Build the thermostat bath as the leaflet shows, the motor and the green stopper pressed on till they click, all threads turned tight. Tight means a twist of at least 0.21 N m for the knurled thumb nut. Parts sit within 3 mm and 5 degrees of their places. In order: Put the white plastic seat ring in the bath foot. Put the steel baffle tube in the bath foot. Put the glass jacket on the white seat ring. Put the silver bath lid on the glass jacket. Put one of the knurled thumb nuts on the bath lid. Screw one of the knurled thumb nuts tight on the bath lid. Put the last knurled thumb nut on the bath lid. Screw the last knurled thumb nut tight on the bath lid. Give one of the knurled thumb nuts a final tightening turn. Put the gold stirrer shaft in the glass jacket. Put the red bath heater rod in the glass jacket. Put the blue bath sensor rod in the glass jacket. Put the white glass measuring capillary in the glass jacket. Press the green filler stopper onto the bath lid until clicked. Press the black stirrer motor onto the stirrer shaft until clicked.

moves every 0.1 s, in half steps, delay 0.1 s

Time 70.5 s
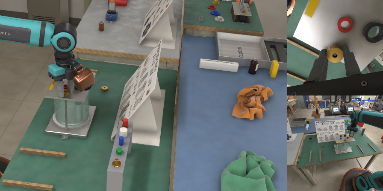C533 R447722587500600500583500556027

R497502499500634500500
R497502499498634501500
R497502499498634501500
R497502499500636500500
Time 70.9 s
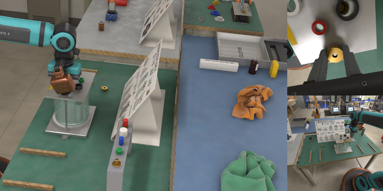C533 R447722586500600500598500478027

R498502501500636500500
R498502501500628500500
R498502501500588500500
R499502498500546500500
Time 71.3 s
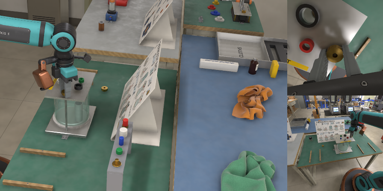C533 R447722587500600500551500414027

hold
hold
hold
R499502498500500500510
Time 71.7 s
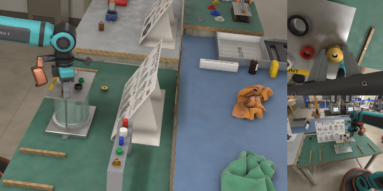C533 R447722587500600500533500406027

R499502498500500500509
hold
hold
R498496501500492500500
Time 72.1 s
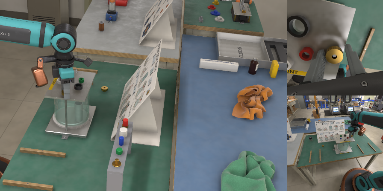C533 R447723586500600500533500406036

R498496501500454500500
R498498501500410500500
R499498498500378500500
R499498498500366500500
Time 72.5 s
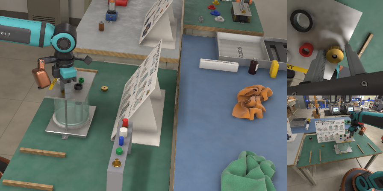C533 R447723587499600500562500422036

R499498498500364500500
R499498498500364500500
R500498500500366500500
R500498500500366500500
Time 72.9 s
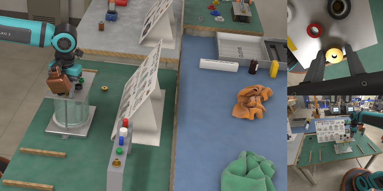C533 R447723586499600500600501494036

R500498500502364499500
R498498501502364499500
R498498501501364497500
R498498501499366498500
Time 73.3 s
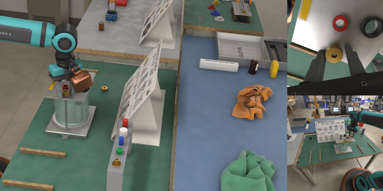C533 R448723586499600500579501562036

R498498501499366498500
R498498501500364500500
R498498501500364500500
R498498501500364500500
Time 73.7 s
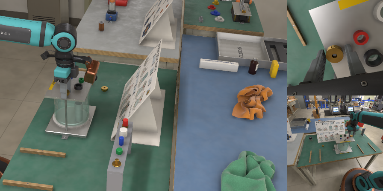C533 R448723587500600499507501600036

R498498501500366500500
R498498501501366502500
R497498499501364502500
R497498499501364502500
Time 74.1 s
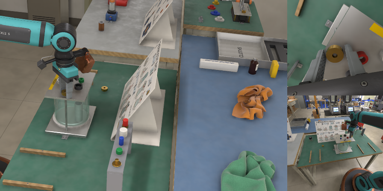C533 R447723587501600499424501565036

R496498500500364500500
R496498500500364500500
R496498500500364500500
R497498499501366502500
